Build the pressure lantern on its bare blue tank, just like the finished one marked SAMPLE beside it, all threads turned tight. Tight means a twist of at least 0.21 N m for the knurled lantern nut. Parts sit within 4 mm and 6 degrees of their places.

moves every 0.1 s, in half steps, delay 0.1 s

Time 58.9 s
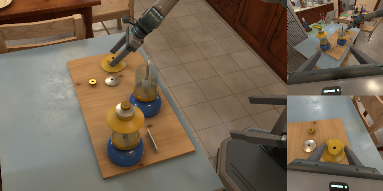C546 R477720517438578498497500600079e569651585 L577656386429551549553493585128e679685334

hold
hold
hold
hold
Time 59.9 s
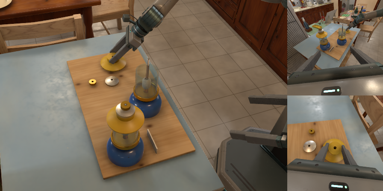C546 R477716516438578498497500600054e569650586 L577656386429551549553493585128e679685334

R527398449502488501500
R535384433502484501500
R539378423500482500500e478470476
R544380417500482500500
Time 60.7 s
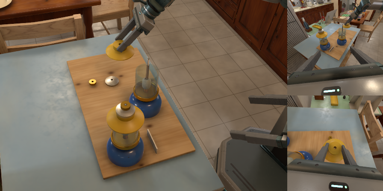C546 R488682494439578488480500598054e563642578 L577656386429551549553493585128e679685334

R549384411500482500500
R552388408500480500500e461464431
R554394404500480500500e463462429
R563408397499478502500e465464426
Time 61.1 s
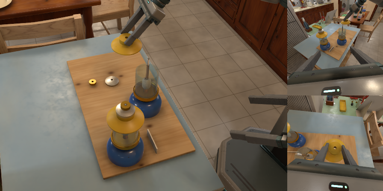C546 R495664480441578481470500595054e557636569 L577656386429551549553493585128e679685334

R572426393499478502500
R579456394499482502500
R578484401500486500500
R561502421
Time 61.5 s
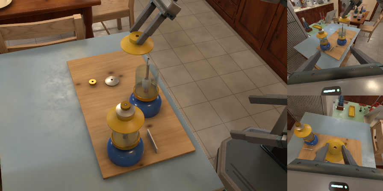C546 R507653461443578474459500591054e552633556 L577656386429551549553493585128e679685334

R544510445500494500500
R524510471
hold
hold
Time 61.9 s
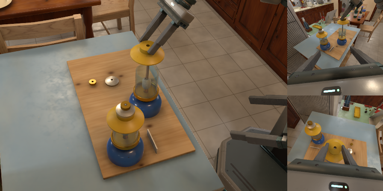C546 R512655454444578473456500590054e550634551 L577656386429551549553493585128e679685334

hold
hold
R504496498
hold
R504496498
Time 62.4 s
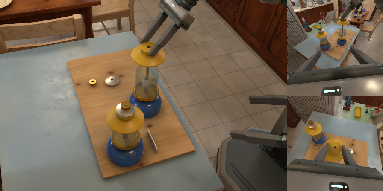C546 R513655453444578473456500590054e550634551 L577656386429551549553493585128e679685334

hold
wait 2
R503504500
R504512501
R504518501
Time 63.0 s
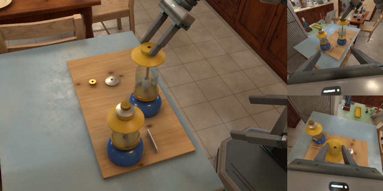C546 R513655453444578473456500590054e550634550 L577656386429551549553493585128e679685334

R503522503
R502530501501500498500
R502540501
R503548500
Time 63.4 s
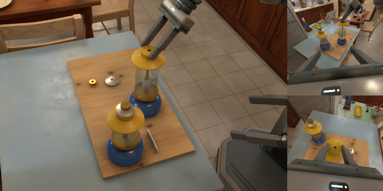C546 R513660453444578473456500590054e550637551 L577656386429551549553493585128e679685334

R503552500
R504554501e504524508
R504552501e504522508
R504544501
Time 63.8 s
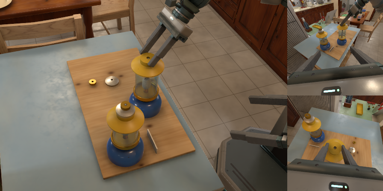C546 R513669453444579473456500590054e551641553 L577656386429551549553493585128e679685334

R502530501
R502516501
hold
hold
